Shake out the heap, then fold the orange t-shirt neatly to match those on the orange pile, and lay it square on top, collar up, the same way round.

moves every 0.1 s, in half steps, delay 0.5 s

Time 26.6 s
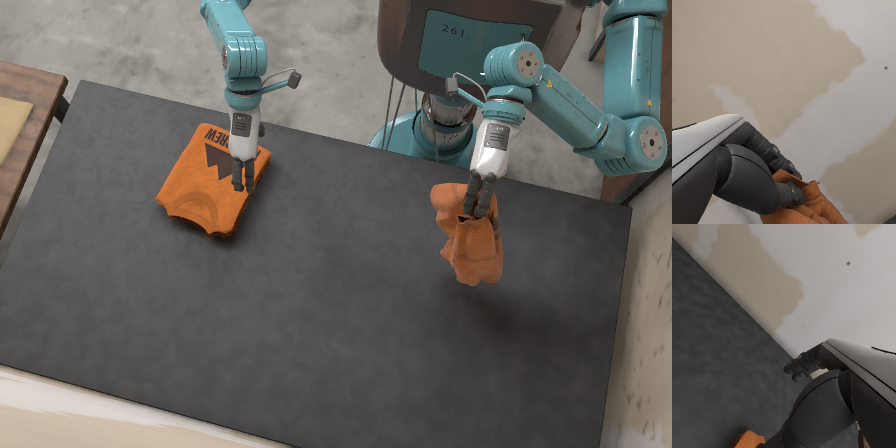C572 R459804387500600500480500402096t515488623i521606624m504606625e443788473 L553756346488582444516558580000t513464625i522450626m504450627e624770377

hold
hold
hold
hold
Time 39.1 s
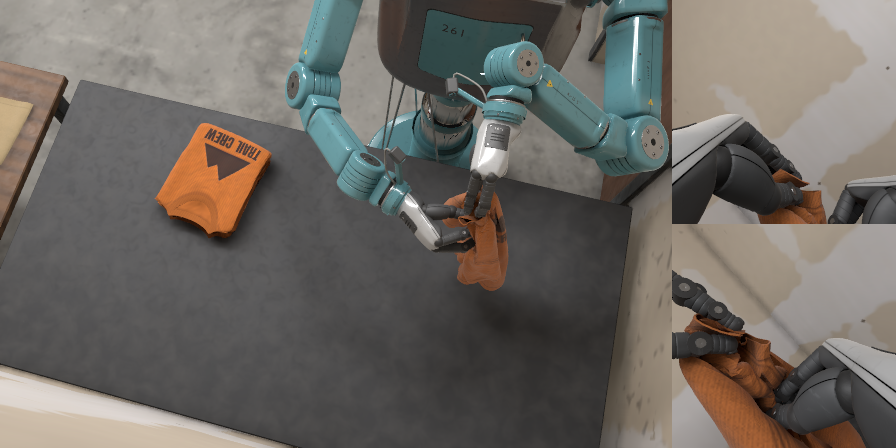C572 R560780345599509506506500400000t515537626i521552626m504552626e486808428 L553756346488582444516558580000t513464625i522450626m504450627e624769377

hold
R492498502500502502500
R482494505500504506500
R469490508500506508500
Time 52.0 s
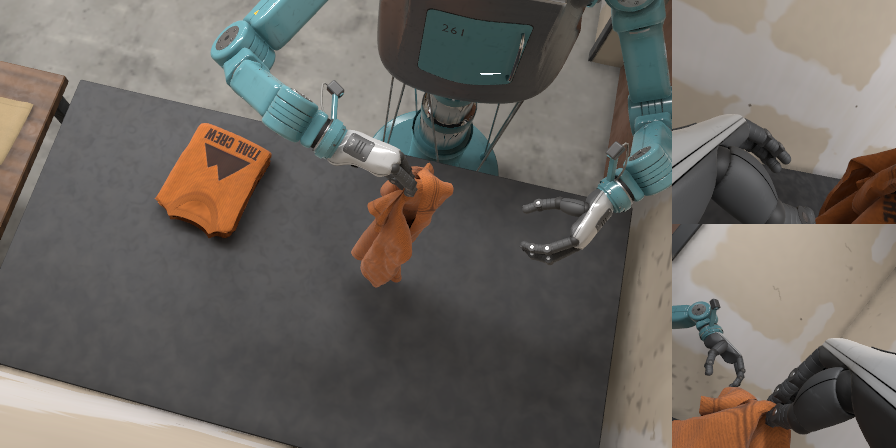C572 R528762358555581478569442457000t514538626i521551626m505553627e456778429 L583787347409540511512500599052t515487624i521419625m504419625e658815416

R500502500500496502500
L500498500498500498500
R500500500
L500500500500500500500
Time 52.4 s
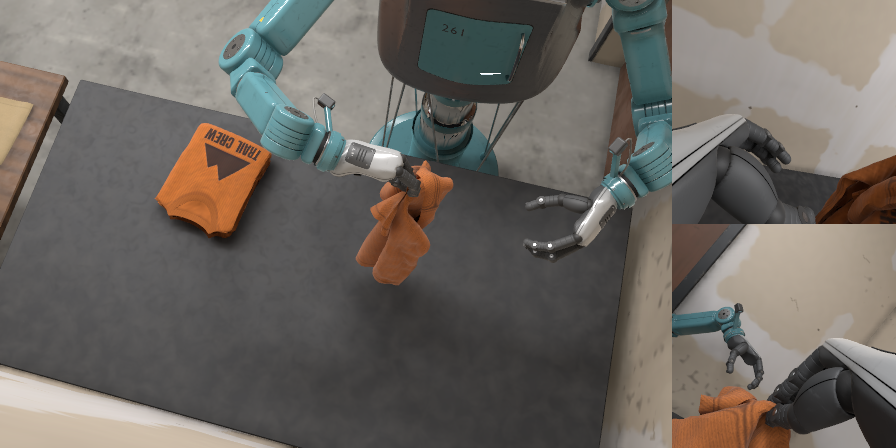C572 R529765359556581485575442467000t514538626i521551626m505553627e459779426 L584784347410542511512500599052t515487624i521419625m504419625e659813414

hold
hold
hold
hold
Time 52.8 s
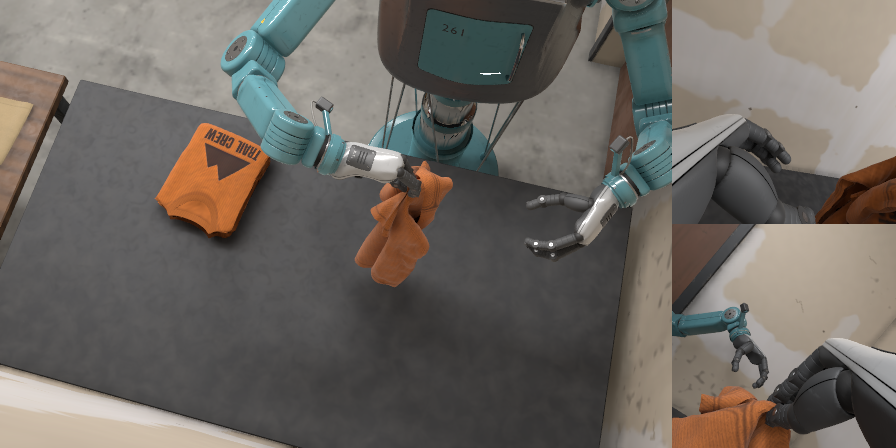C572 R529766359556582486576443469000t514538626i521551626m505553627e460779425 L584784347410542510512501599052t515487624i521419625m504419625e659812414

hold
hold
hold
hold
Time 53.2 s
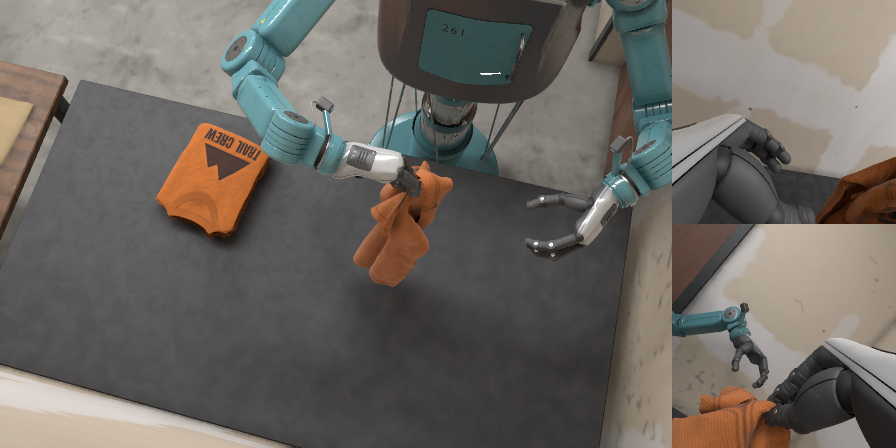C572 R529766359556582486576443469000t514538626i521551626m505553627e460779425 L584784347410542510512501599052t515487624i521419625m504419625e659812414

hold
hold
hold
R500500502500496500500 L494500504500504500500t500498500i500502500m500502500
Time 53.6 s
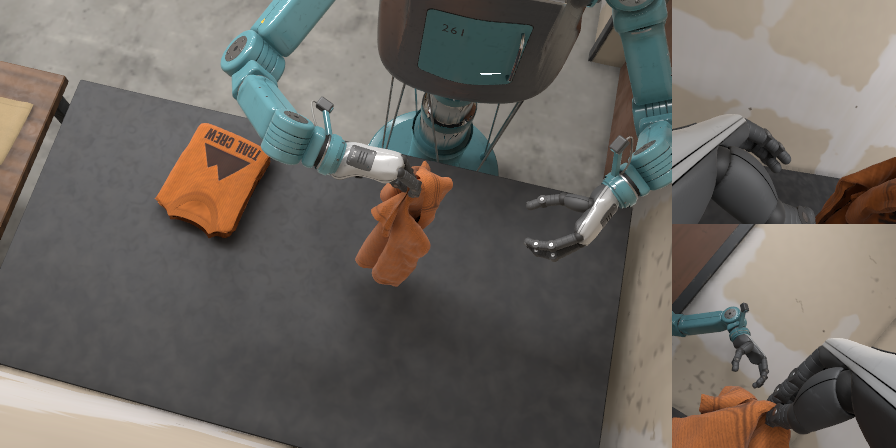C572 R529766359556582486576443469000t514538626i521551626m505553627e460779425 L584784347410542510512500599052t515487624i521419625m504419625e659812414

R502500506500492500500 L490498507500508500500t500497500m500501500
R501500510500488500500 L485494509500512500500t501484498i500510499m500505499
R501500512500486500500 L481492513500516500500t500497500i500503500m500503500
R503498514500482500500 L473492516500520500500t501488498i500508499m500505499
R505498518500478500500 L469490520500524500500t499505501i500498501m500501501
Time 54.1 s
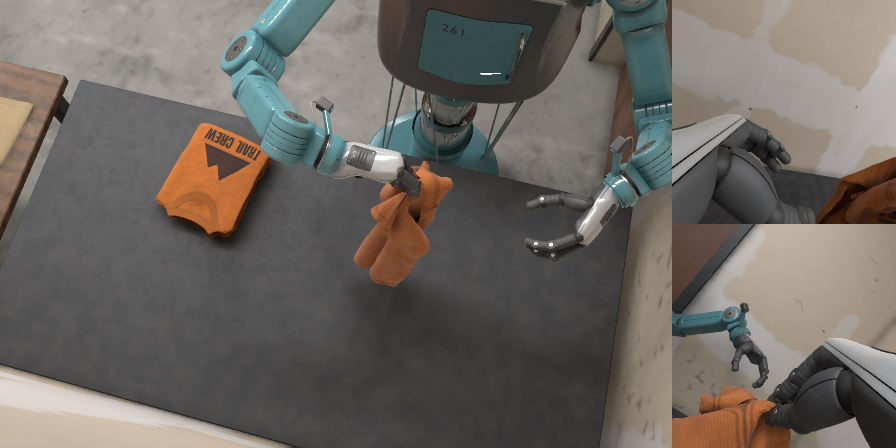C572 R529766359556582487576443470000t514538626i521551626m505553627e460779425 L584784348410542511513501599052t515486624i521420625m504420625e659812414

R505500520500476500500 L467490522500526500500m500500501
R505500520500476500500 L467490522500526500500t499507501
R503498518500476500500 L467490522500526500500
R505500518500478500500 L467490522500526500500
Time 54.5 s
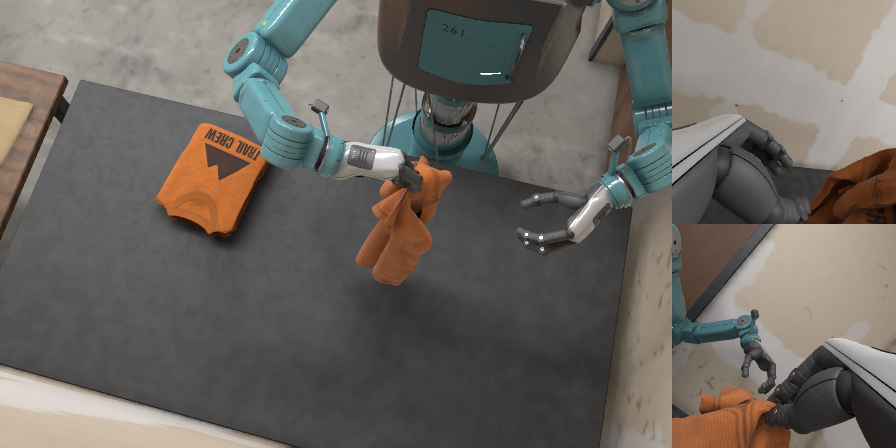C572 R530766361557582492579443477000t514538626i521551626m505553627e461779424 L580783350411542520522500598038t516478624i521426625m504423625e658811412

R505500518500478500500 L467490522500526500500
R505500520500476500500 L467488522500526500500
R505500520500476500500 L467490522500526500500
R505500520500476500500 L465490522500526500500
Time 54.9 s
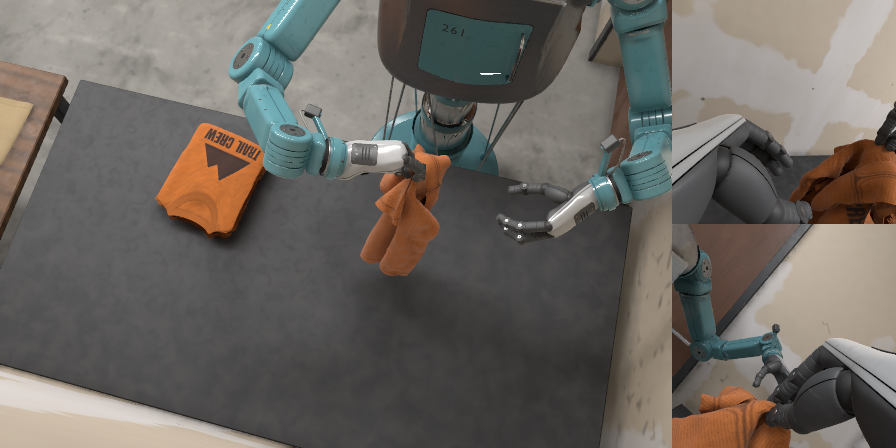C572 R531766366558582502582443491000t514538626i521551626m505553627e464778421 L573780356417542536540500592042t515482624i521425626m504424625e655809407

R505500518500478500500 L465490522500526500500
R505500518500478500500e511488489 L467490522500524500500
R505500516500478500500 L469490520500522500500
R503498514500482500500 L473492518500520500500
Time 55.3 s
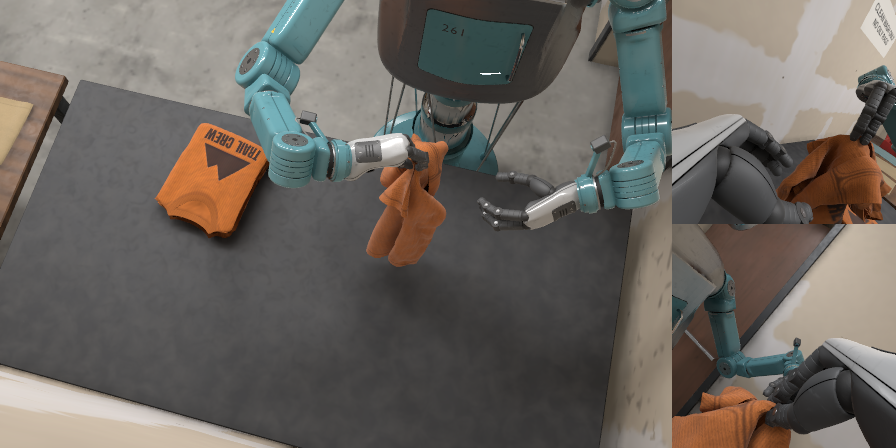C572 R532766371556582513582443507000t514538626i521551626m505552627e468777417 L566778362427542554559500581043t515482624i521424626m504424625e648806400

R503500512500486502500 L477494515502516500500
R503500512500488502500 L481494513500514500500
R504500508500490500500 L487496509500510500500
R502500506500492500500 L490498505500506500500
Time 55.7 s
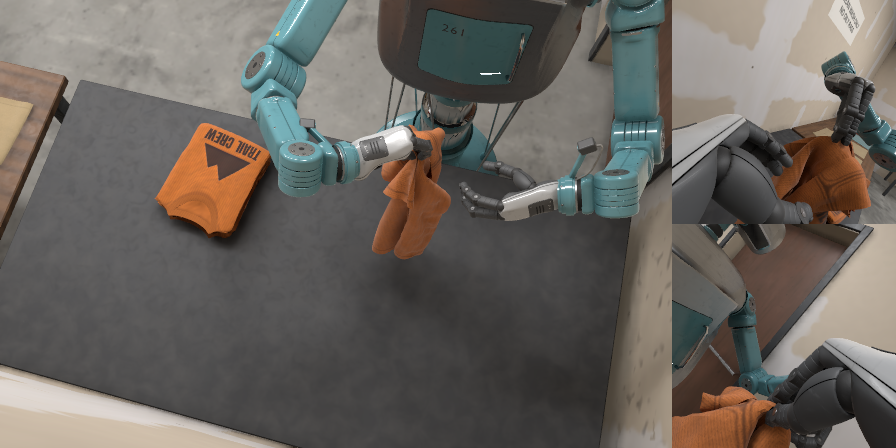C572 R533766375554582521580443519000t514538626i521551626m505552626e471776415 L560776366437542565572500570043t515482624i521424626m504424625e643804396

L496498502500504500500
hold
L500500500
hold
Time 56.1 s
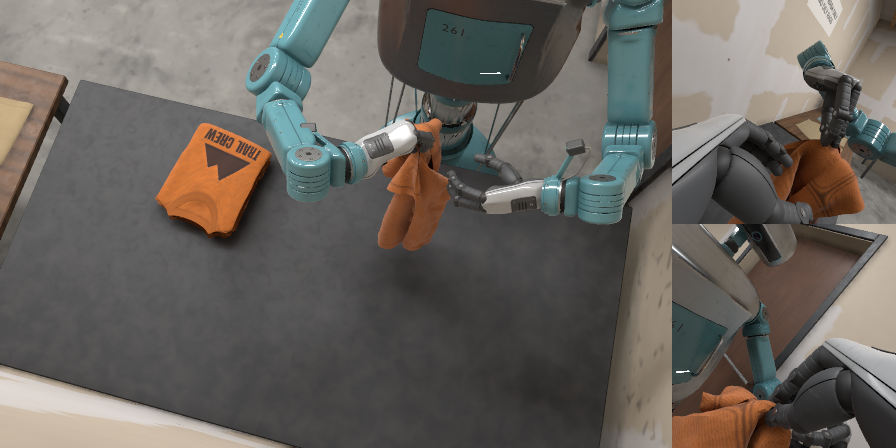C572 R533766377551582526578443527000t514538626i521551626m505552626e473775414 L555775370445542572579500561043t515482624i521424626m504424625e638801393

hold
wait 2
L500500502500498500500t500501500i500498500m500499500
L502500502500496500500t500502500i500497500m500498500
L502500502500492500500
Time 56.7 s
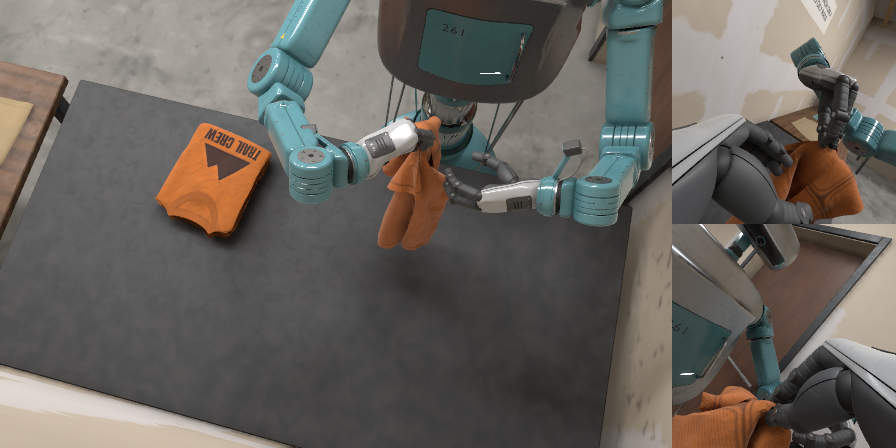C572 R533766378550582527577443529000t514538626i521551626m505552626e474775413 L554774370447542573581500559043t515482624i521424626m504424625e636801392

L502500504500492500500e501514510
L502500506502490500500e501514512
L500500506502490502500
L502502504500490502500
L502502504500492500500
L500502506500492500500
